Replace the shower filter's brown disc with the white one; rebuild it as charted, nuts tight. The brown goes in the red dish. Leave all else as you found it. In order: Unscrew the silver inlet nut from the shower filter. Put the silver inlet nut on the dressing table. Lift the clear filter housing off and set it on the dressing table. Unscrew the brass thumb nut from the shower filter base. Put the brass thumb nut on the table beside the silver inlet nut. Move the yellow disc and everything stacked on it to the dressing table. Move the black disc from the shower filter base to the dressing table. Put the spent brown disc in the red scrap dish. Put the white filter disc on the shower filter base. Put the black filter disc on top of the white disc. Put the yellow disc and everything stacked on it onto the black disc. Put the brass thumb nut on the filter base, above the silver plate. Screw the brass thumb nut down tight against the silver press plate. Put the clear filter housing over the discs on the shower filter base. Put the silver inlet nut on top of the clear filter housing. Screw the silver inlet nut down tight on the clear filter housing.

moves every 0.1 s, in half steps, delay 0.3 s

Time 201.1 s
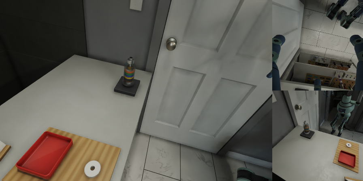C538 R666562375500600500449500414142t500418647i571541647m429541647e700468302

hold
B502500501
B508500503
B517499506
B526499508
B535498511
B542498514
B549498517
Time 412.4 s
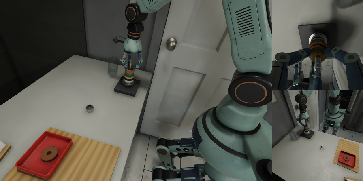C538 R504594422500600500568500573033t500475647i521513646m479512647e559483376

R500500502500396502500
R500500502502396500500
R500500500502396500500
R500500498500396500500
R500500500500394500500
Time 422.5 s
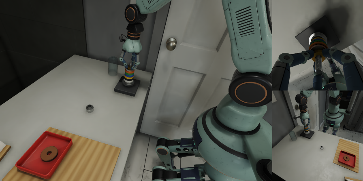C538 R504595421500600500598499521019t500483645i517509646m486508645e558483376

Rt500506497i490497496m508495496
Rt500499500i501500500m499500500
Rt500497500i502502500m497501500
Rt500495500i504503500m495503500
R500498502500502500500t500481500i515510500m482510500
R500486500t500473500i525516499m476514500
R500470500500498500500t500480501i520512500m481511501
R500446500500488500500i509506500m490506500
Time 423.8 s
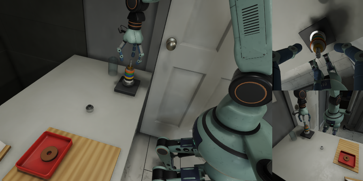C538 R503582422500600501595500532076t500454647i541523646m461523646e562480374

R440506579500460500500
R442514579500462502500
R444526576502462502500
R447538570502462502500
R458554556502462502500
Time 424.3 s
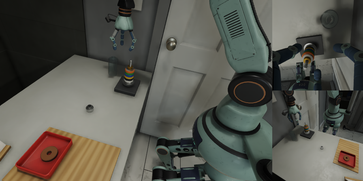C538 R490576440501600499577500564075t500454647i539523646m460523646e554489384

R471562538502466502500
R487552518502478500500
R495538505500488500500
R498518500
hold
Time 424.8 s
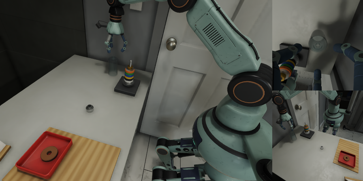C538 R479589455500600499552500585075t500454647i539523646m461523646e542508397

hold
R500512498
R500526498502500500500
R500538498
R500542500
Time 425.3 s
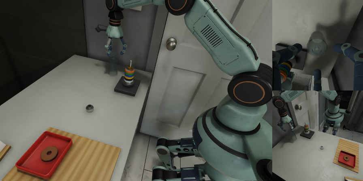C538 R479592455500600499549501587075t500454647i539523646m460523646e541511399

R500542500
R500536500
R500528500
R500520500
hold
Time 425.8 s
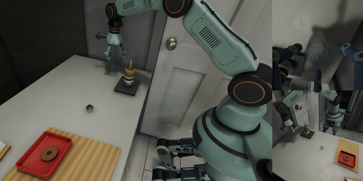C538 R479603455500600500549500587075t500454647i539523646m460523646e540513399

hold
hold
hold
Rt500505500i496498500m504498500
hold
Rt500505500i496498500m504498500
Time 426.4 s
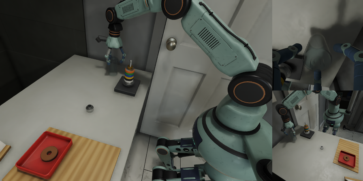C538 R479606455500600500549500587075t500454647i539523646m460523646e539515400

Rt500506500i496498500m504498500
Rt500506500i496498500m504497500
Rt500506500i496498500m504497500
Rt500506500i496497500m504497500
Rt500501500i496497500m504498500
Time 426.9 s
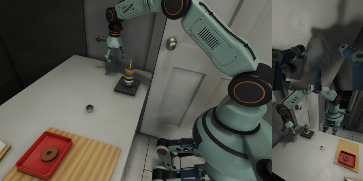C538 R479606455500600500549500587063t500462647i535520646m465520647e539515400

Rt500503499i497498500
Rt500508497i491494497m510495497
Rt500514496i485491495m515491495
Rt500515495i483490494m517490494
hold
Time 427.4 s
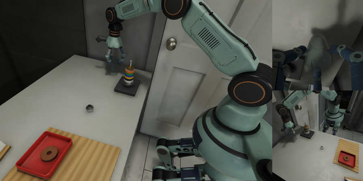C538 R479606455500600500549500587057t500465647i532519647m468518647e539515400

hold
R500486500
R500466500502498500500t500513496i483490494
R502440500502490500500
R503420496500482500500
R505404495500472500500
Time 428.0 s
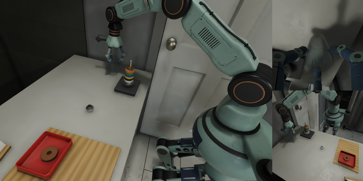C538 R479604455500600500549500587054t500467646i531519646m469518646e539514400

R508400489500464500500
R511398484498462500500
R516400478498462498500
R523404470500462498500
R531410459500460500500
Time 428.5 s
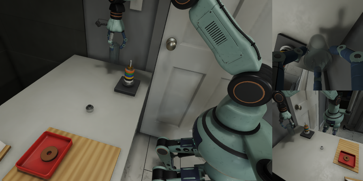C538 R480581453499600501527499596054t500467646i531519646m469518646e543505396

R540424446500460500500
R547438437500462498500
R555458426498462498500
R560480421498462500500
R557502427500468500500
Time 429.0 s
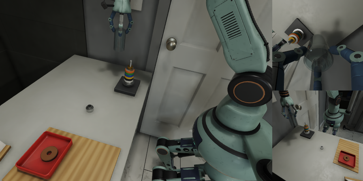C538 R488557442499600501491499600054t500467646i531519646m469518646e552491386

R550518435500474498500
R534528457498484498500
R516528480
R503518494
R500506498500500500500
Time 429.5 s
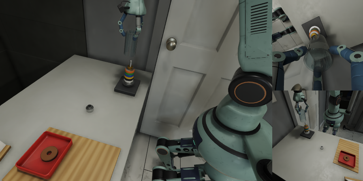C538 R503556423500600501462499592054t500467646i531519646m469518646e568476370

hold
hold
R502504500
R502506498498500500500
R502506498
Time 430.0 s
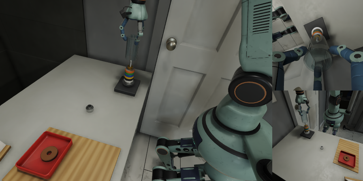C538 R504559422500600501461499592054t500467646i531519646m469518646e569475369

R502508498
R500510500
R500512500
R500518500
R500522500
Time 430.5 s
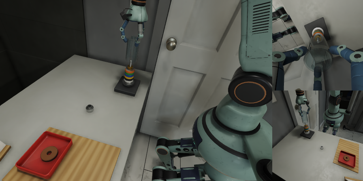C538 R505561421500600500461500592054t500467646i531519646m469518646e569475369

R500524500
R500524500
R500524500
R500526498
R500526498
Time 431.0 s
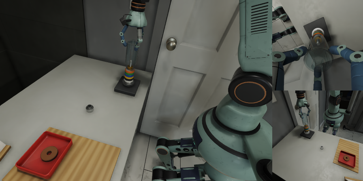C538 R504567422500600500461500592054t500467646i531519646m469518646e568476370

R500526500
R500540500
R500556500
R500564500
R500562500
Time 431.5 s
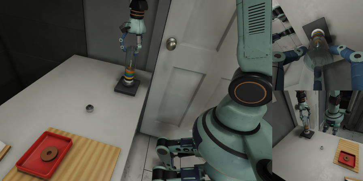C538 R504574421500600500461500592054t500467646i531519646m469518646e566477371

R502556500
R502546500
R502532498
R502520498
R500514500i483491494m516489494
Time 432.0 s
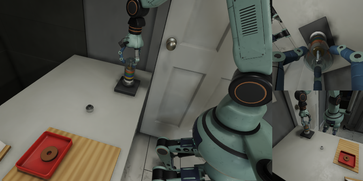C538 R504590421500600500461500592054t500467646i531519646m469518646e561481375

R500512500
hold
R502502500
hold
hold
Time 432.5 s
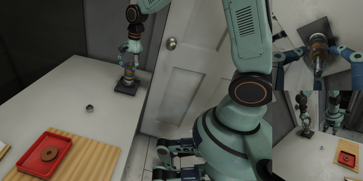C538 R504595421500600500461500592054t500467646i531519646m469518646e559483376

Rt500506499i491495498m508495498
Rt500501500i499500500m500500501
Rt500498500i502501500m498501500
Rt500496500i503502500m496502500
R500500500t500492500i505503500m495503500
R500496500i505502500m496502500
R500484500i502500500m498501500
R500466500i500499500
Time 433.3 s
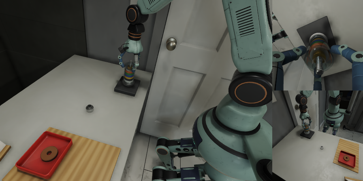C538 R505595421500600500461500592061t500464647i534521646m466519647e559483376

R500440500500496500500
R495420495500488500500
R476426474500478500500
R454446448500468500500
R439470431500464498500
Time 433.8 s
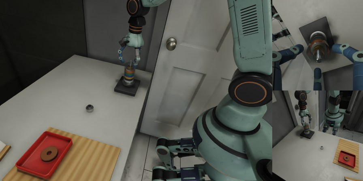C538 R504586421500600500459500591068t500458647i537521646m464521647e562480374

R432488423500462500500
R430500421500460500500
R430506421500462500500
R432516421498462500500
R432524421498462502500
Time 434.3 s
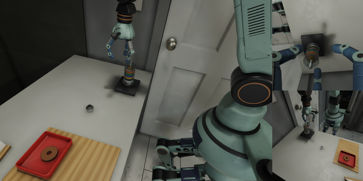C538 R490575405500600500433500574068t500458647i537521647m464521647e562479368

R436534426498462502500
R439544429500460502500
R446560436500460502500
R453574443500462502500
R463586457500462500500
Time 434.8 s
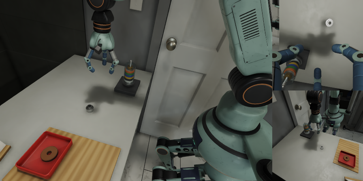C538 R472582385501600500411500545068t500458647i537521647m464521647e551485365

R471590469500462500500
R481592479498468502500
R490586488498474502500
R497568495500484502500
R500544498
